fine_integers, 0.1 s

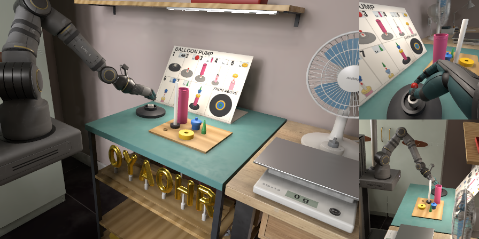R 544 -67 954, 73 15 -66, 19 -98 0, 5, tips 13 26 105, 13 50 106, 6 37 55. Base. Camera -267 -778 1300, 76 53 -38, 58 -81 5
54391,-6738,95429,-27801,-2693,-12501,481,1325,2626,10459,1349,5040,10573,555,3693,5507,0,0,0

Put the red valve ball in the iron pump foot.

54752,-6245,94733,-27680,-2980,-12401,0,1367,3430,10289,1418,4357,10355,549,3691,5491,-2,-13,-1
